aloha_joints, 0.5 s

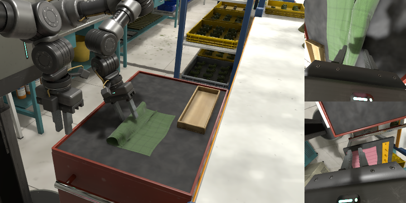R joints 124 17 -111 116 -66 24 96, 451 -115 143, 1 0 -100, 100 4 1, 20. L joints 110 19 -118 129 -70 -22 110, 493 166 34, 43 2 -90, -90 -3 -43, 50. Torso joints 771. Base. Camera 905 -576 596, -34 79 -51, 90 42 5
[1.919, 0.329, -2.067, 2.251, -1.226, -0.392, 1.913, 0.45, 2.162, 0.289, -1.930, 2.029, -1.160, 0.421, 1.684, 0.18, 0.771, 0.000, 0.000, 0.000]

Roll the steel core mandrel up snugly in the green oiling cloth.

[1.886, 0.334, -2.075, 2.220, -1.212, -0.417, 1.879, 0.09, 2.160, 0.288, -1.932, 2.024, -1.160, 0.422, 1.678, 0.18, 0.771, 0.000, 0.000, 0.000]
